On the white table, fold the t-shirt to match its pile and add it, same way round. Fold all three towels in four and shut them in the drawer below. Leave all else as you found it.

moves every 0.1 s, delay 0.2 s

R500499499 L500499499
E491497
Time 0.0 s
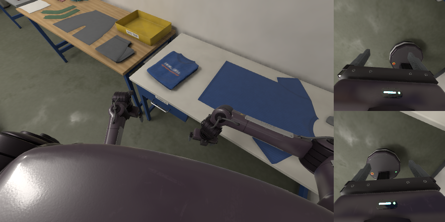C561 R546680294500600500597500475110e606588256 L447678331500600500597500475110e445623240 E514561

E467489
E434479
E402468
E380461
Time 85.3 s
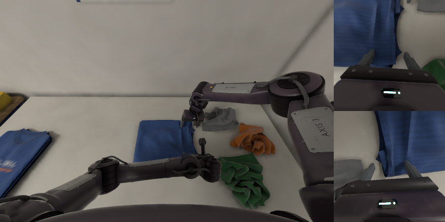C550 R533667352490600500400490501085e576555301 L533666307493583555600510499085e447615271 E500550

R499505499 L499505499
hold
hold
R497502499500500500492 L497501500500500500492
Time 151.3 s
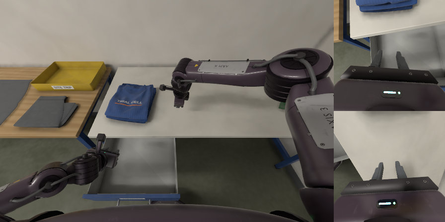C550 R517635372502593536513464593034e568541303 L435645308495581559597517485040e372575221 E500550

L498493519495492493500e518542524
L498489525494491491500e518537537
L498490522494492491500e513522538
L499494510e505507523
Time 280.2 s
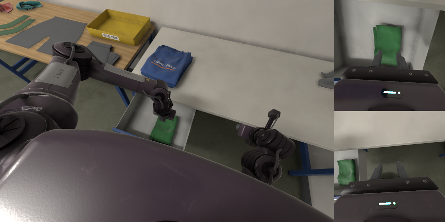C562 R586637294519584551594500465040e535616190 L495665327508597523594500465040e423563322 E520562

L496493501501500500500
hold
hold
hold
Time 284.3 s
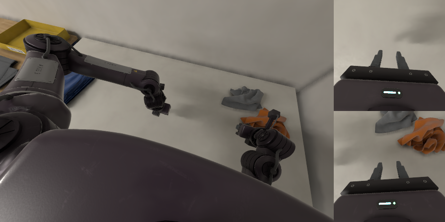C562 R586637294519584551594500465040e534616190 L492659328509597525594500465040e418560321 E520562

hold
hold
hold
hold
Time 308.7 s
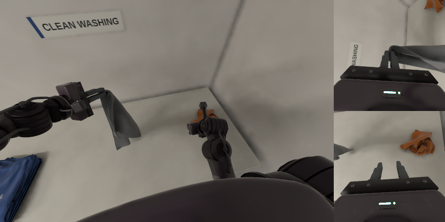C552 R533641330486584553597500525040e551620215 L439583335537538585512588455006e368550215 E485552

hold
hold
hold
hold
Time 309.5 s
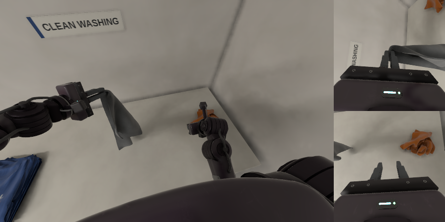C552 R533641330486584553597500525040e551620215 L439583335537538585512588455006e368550215 E485552

hold
hold
hold
hold
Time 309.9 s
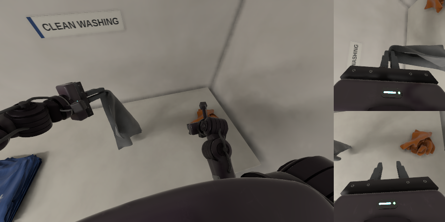C552 R533641330486584553597500525040e551620215 L439583335537538585512588455006e368550215 E485552

hold
hold
hold
hold
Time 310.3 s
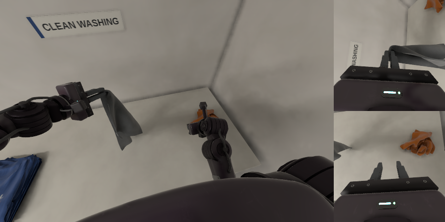C552 R533641330486584553597500525040e551620215 L439583335537538585512588455006e368550215 E485552

hold
hold
hold
hold
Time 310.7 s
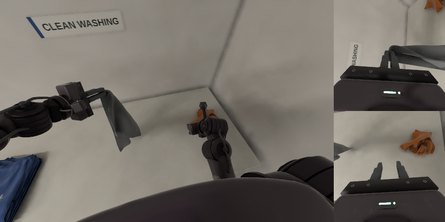C552 R533641330486584553597500525040e551620215 L439583335537538585512588455006e368550215 E485552

hold
hold
hold
hold
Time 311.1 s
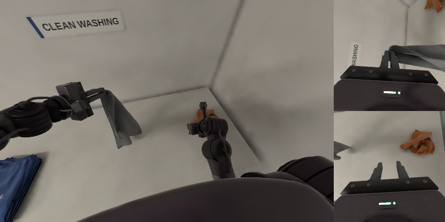C552 R533641330486584553597500525040e551620215 L439583335537538585512588455006e368550215 E485552

hold
hold
hold
hold
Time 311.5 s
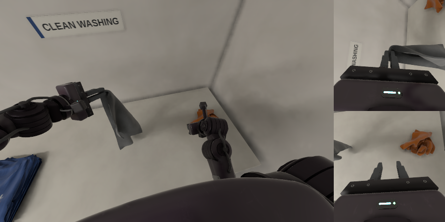C552 R533641330486584553597500525040e551620215 L439583335537538585512588455006e368550215 E485552

hold
hold
hold
hold
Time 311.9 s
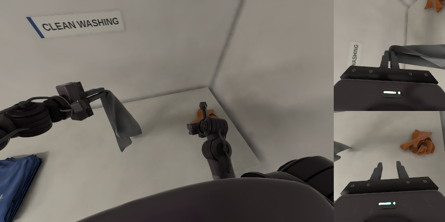C552 R533641330486584553597500525040e551620215 L439583335537538585512588455006e368550215 E485552

hold
hold
hold
hold
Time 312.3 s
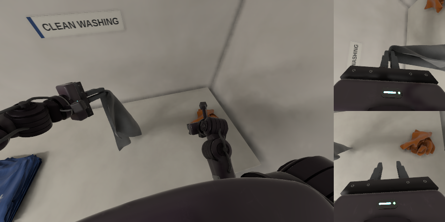C552 R533641330486584553597500525040e551620215 L439583335537538585512588455006e368550215 E485552

hold
hold
hold
hold
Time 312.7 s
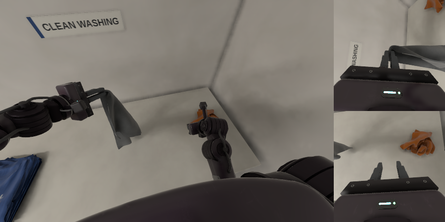C552 R533641330486584553597500525040e551620215 L439583335537538585512588455006e368550215 E485552

hold
hold
hold
hold
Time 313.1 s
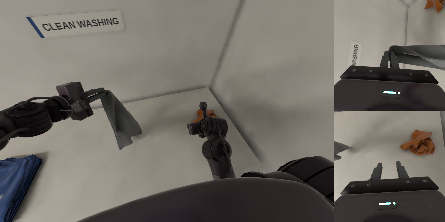C552 R533641330486584553597500525040e551620215 L439583335537538585512588455006e368550215 E485552

hold
hold
hold
hold
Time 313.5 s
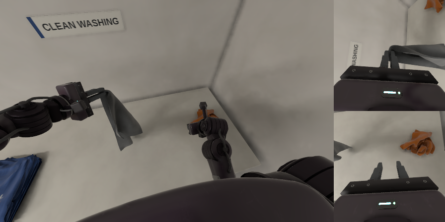C552 R533641330486584553597500525040e551620215 L439583335537538585512588455006e368550215 E485552

hold
hold
hold
hold
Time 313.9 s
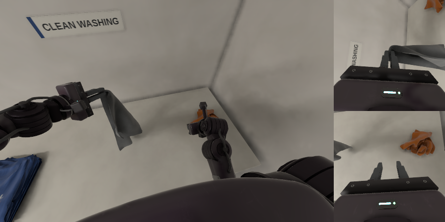C552 R533641330486584553597500525040e551620215 L439583335537538585512588455006e368550215 E485552

hold
hold
hold
hold
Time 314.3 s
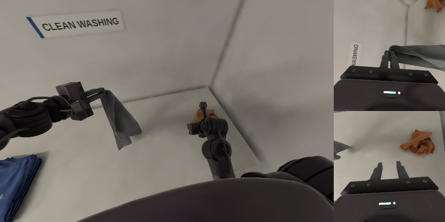C552 R533641330486584553597500525040e551620215 L439583335537538585512588455006e368550215 E485552

hold
hold
hold
hold
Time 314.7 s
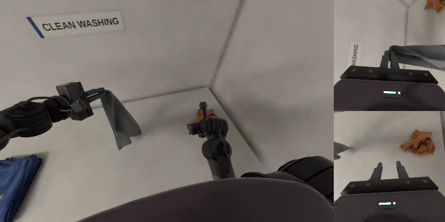C552 R533641330486584553597500525040e551620215 L439583335537538585512588455006e368550215 E485552

hold
hold
hold
hold
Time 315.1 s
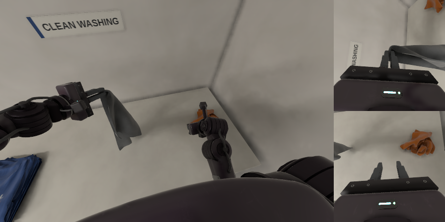C552 R533641330486584553597500525040e551620215 L439583335537538585512588455006e368550215 E485552

hold
hold
hold
hold
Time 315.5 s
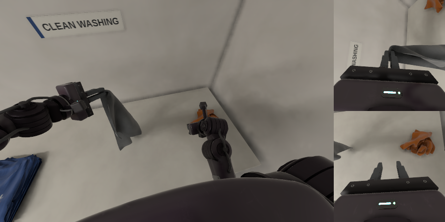C552 R533641330486584553597500525040e551620215 L439583335537538585512588455006e368550215 E485552

hold
hold
hold
hold
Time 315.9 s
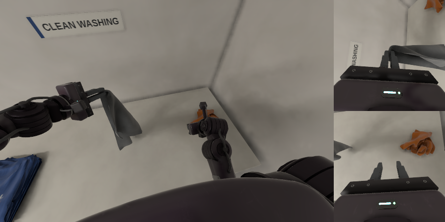C552 R533641330486584553597500525040e551620215 L439583335537538585512588455006e368550215 E485552

hold
hold
hold
hold
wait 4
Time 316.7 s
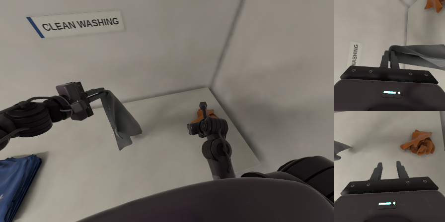C552 R533641330486584553597500525040e551620215 L439583335537538585512588455006e368550215 E485552

hold
Re504502505
R500499499503500500510e522500502
R497499499507499500500e557495500 Le500497502
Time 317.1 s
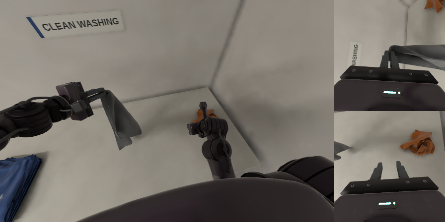C552 R533641330486584553597500525040e551620215 L439583335537538585512588455006e368550215 E485552

R495500495510498501500
R492501494511498502500
R490501495512498502500
R490501495513498502500
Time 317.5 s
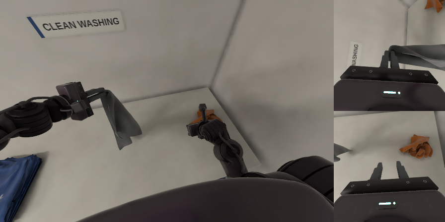C552 R532641330486578561597497526047e583614217 L440584335537538585512588455006e369550215 E485552

R489501495515498501500
R489500494517498500500
R489499493518498500500
R489499493518499501500
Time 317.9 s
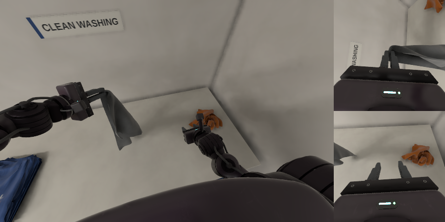C552 R526642328482563576596493528050e599606223 L439584335537538585512588455006e368550215 E485552

R489498493518499501500
R489498493518498501500
R488499493519498501500 L501499500
R488499494519498501500
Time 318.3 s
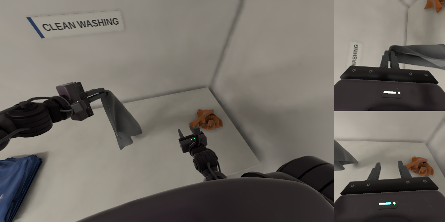C552 R521641326480540589595486527050e596607219 L439584335537538585512588455006e368550216 E485552

R488498493518498501500
R488498492518498501500
R488498491519497501500
R488498492519497501500
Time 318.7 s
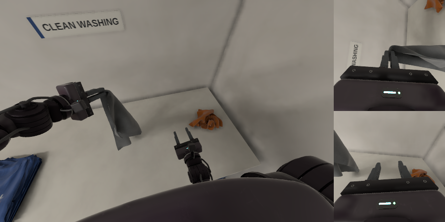C552 R515641323477514596595480525050e591610218 L439584335537538585512588455006e368550215 E485552

R488498492518498501500
R488498491518498501500
R488498491518498501500
R488498490518498501500
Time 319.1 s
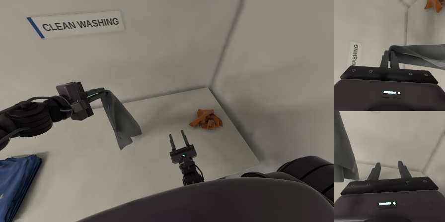C552 R510640319474486596594474522050e585614219 L439584335537538585512588455006e368550216 E485552

R489499490518498501500
R489499490518498501500
R489498490518498501500
R489498489518498501500
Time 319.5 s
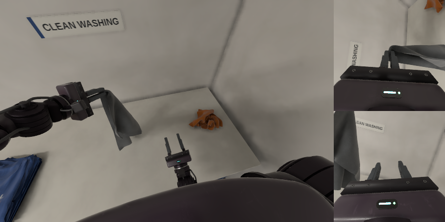C552 R504640315471461587594469517050e575619221 L439584335537538585512588455006e368550216 E485552

R489499489518497501500
R489499489519498501500
R489499489519498501500
R488500489518498501500
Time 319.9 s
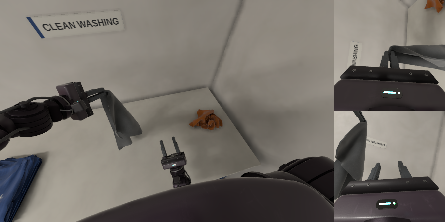C552 R499640311469438572593466511050e561623225 L439584335537538585512588455006e369550216 E485552

R487499490511498500500
R484498493497500499500
R483497495487502498500
R482497495484503497500
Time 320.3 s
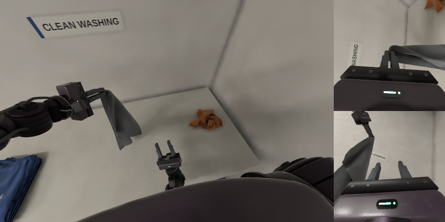C552 R492640307467425558593464507050e552624227 L440584335537538585512588455006e369550215 E485552

R482498496483503497500
R481499496483502497500e515500501
R480499496483502497500
R481498496483503497500
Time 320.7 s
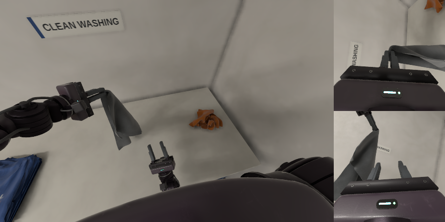C552 R483639306468443576592463511050e559624226 L440583335537538585512588455006e368550216 E485552

R482498495483502497500
R482498494483502497500
R482499494484502497500
R481499494484502497500
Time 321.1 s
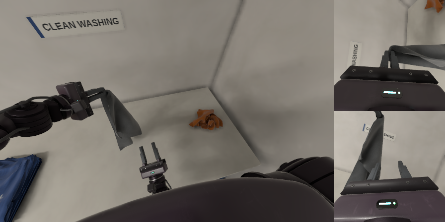C552 R475638304469466589591463518050e561623222 L440583335537538585512588455006e369550216 E485552

R481498495483502497500
R481498495483503497500
R482499494483503497500
R482499493483502497500e479497492
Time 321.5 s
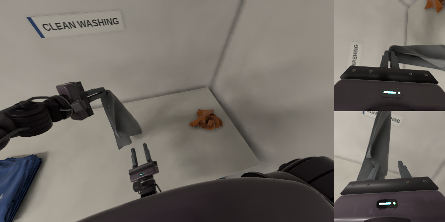C552 R466638302471492595590464524050e555621218 L440583335537538585512588455006e369550216 E485552

R486499494487501498500e482499498
R494498497494501499500
hold
hold
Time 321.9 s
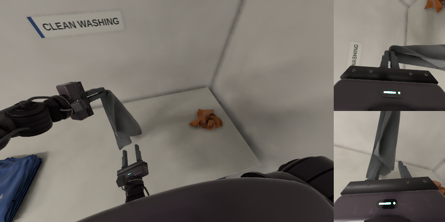C552 R459637300474514596590466529050e549620215 L440583335537538585512588455006e369550216 E485552

hold
hold
hold
hold
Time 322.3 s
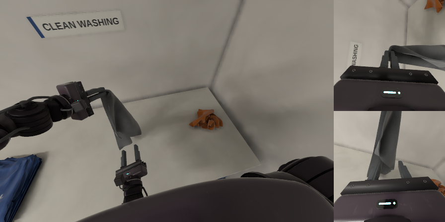C552 R458637300474514596590466529050e548620215 L440583335537538585512588455006e369550216 E485552

hold
hold
hold
hold
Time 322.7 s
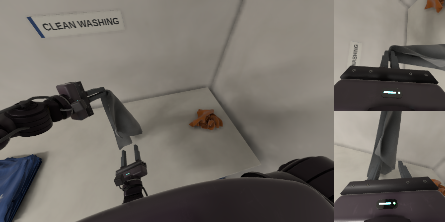C552 R458637300474514596590466529050e548620215 L440583335537538585512588455006e369550216 E485552

hold
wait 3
R497500504496494504486
R492500509493488508500
R492500510493486509500
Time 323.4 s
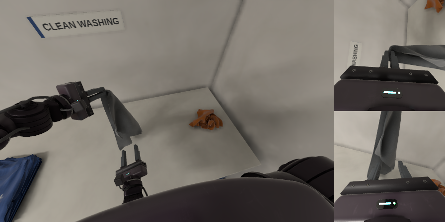C552 R458638301471515594589469533050e550621216 L440583335537538585512588455006e369550216 E485552

R492500510493486509500
R491499509493486509500
R491499508493486508500
R491499508492486508500
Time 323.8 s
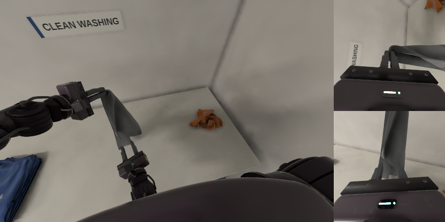C552 R453638305449519584583486553036e559623223 L440583335537538585512588455006e369550216 E485552

R491499508493487508500
R491500509496492505500
R491502511499497502497
R489503511
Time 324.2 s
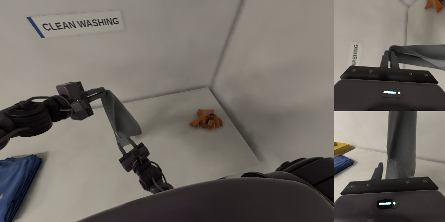C552 R448638310434521572574500568036e565624231 L440583335537538585512588455006e368550216 E485552

R489503511500500500500
R490502511
R491502510
R496501506
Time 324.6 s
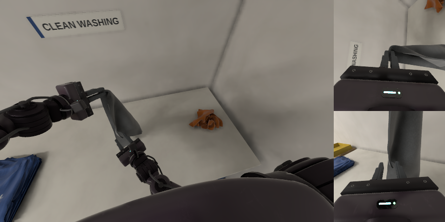C552 R443639315433521572573500568033e560626235 L440583335537538585512588455006e369550215 E485552

R500500502
hold
R501499498500500500489
hold
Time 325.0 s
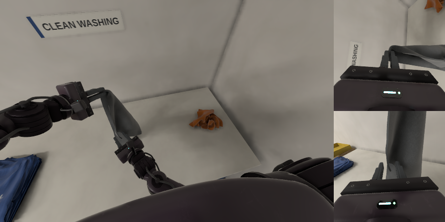C552 R442640317433521572573500568033e558626236 L440583335537538585512588455006e369550215 E485552

R501499499
hold
R502499500500500500489
hold
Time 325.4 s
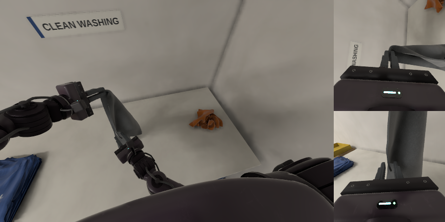C552 R442640317433521572573500568022e558626236 L440583335537538585512588455006e369550215 E485552

hold
R501499499500500500494
R501499499500500500494
hold
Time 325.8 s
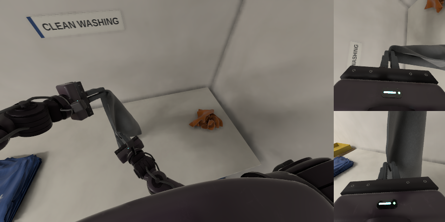C552 R442640317434521572573500568003e558626236 L440583335537538585512588455006e369550215 E485552

hold
hold
hold
hold
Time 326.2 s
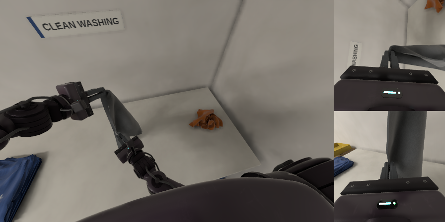C552 R442640317434521572573500568003e558626236 L440583335537538585512588455006e369550215 E485552

hold
hold
hold
hold
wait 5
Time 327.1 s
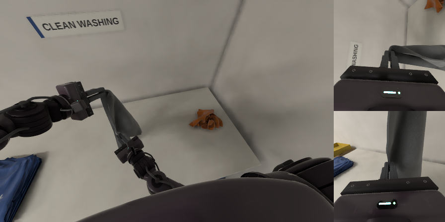C552 R442640317434521572573500568003e558626236 L440583335537538585512588455006e369550215 E485552

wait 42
R515497504503499494500 L501500499500499501500
R528493510506499488500 L501501499
R533491512506499486500 L502501500501499501500
R533492512506499485500 L502502500501498501500
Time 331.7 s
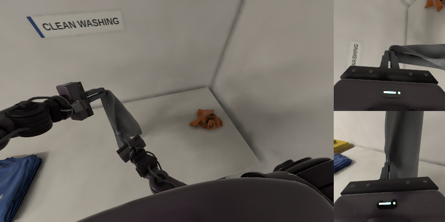C552 R448638319435524572572490568003e563626238 L440584335536539585512588455006e369550216 E485552

R532492512506499485500 L501502499501498501500
R532492512507499485500 L500502498501498501500
R532492512507499486500 L499502499500498501500
R531491511506499486500e521493513 L500502499500498501500
